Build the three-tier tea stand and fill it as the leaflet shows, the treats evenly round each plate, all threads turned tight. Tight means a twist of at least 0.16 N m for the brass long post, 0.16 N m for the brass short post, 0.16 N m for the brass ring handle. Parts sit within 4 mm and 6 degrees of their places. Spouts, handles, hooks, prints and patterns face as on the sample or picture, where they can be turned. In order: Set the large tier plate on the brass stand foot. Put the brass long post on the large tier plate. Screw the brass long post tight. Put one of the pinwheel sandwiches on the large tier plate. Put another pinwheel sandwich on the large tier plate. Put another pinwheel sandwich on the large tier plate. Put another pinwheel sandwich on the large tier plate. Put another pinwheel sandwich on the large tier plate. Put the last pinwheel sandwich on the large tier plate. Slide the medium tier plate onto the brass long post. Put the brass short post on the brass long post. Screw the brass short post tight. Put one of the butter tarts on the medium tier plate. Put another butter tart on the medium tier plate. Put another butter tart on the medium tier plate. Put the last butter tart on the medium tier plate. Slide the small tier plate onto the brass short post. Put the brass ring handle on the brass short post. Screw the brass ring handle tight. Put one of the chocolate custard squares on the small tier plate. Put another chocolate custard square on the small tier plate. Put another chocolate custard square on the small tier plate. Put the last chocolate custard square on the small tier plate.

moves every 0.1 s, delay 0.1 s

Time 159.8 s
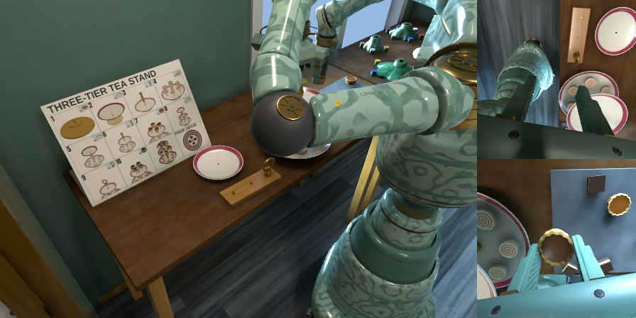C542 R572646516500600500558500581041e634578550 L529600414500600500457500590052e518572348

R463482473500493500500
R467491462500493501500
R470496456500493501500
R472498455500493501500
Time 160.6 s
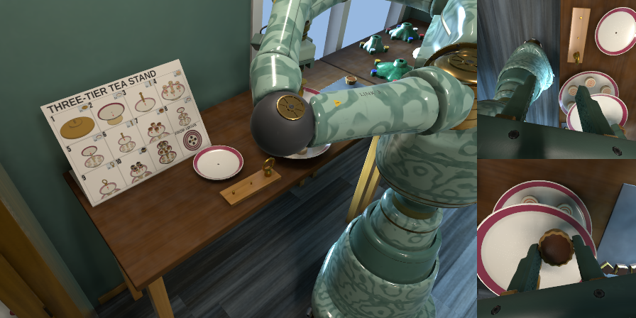C542 R543638486501600500540499591041e599573530 L529600414500600500457500590052e518572348

R486512477500497501500
R494518490
R499513498
hold
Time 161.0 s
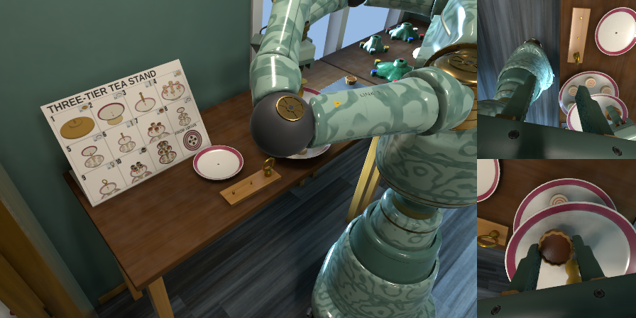C542 R536643475501600501536499593041e591578521 L528600414500600500457500590052e518572348

R501500500
hold
hold
R501502500
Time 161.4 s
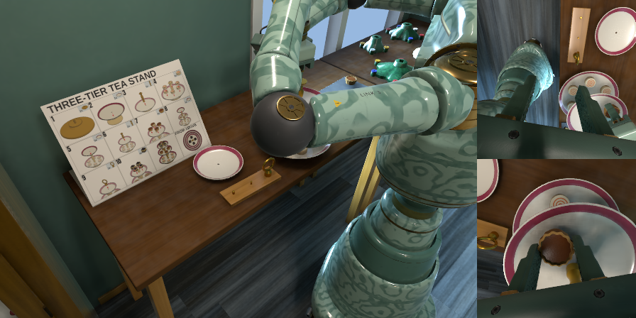C542 R536644475500600500536500593041e591578521 L529600414500600500457500590052e518572348

R501504500
R501503500
R501501500500500500515
hold
